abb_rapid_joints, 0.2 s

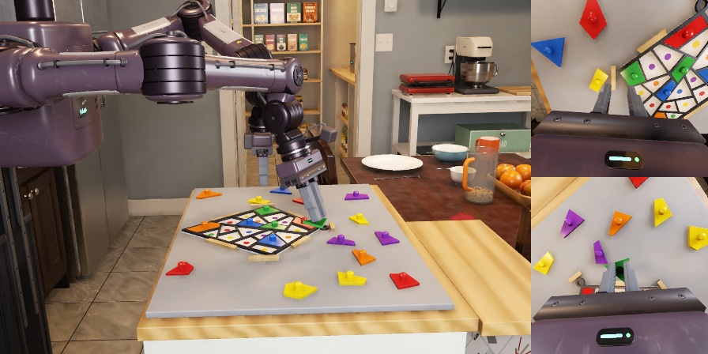R joints 93 16 -99 75 -83 -17 1, 606 -103 88, 32 -20 -93, -54 -84 -1, 13. L joints 112 28 -121 97 -68 17 -26, 500 137 93, -1 0 -100, -6 -100 0, 27. Torso joints 758. Base. Camera 497 -1047 443, 1 96 -28, 100 -1 -2
T_ROB_R: MoveAbsJ [92.9,16.3,-98.6,75.3,-83.3,-17.4,1.4], vmax, fine, tool0;
T_ROB_R: g_MoveTo 13.1;
T_ROB_L: MoveAbsJ [112.3,28.0,-120.9,97.2,-67.9,17.3,-26.1], vmax, fine, tool0;
T_ROB_L: g_MoveTo 27.1;
Set_torso [758.1];
Set_base [0.0,0.0,0.0];

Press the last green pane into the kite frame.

T_ROB_R: MoveAbsJ [101.7,7.0,-111.9,76.7,-84.7,-2.3,32.8], vmax, fine, tool0;
T_ROB_R: g_MoveTo 0.0;
T_ROB_L: MoveAbsJ [115.3,30.7,-125.4,97.1,-66.0,18.7,-39.3], vmax, fine, tool0;
Set_base [-0.1,-0.1,0.0];
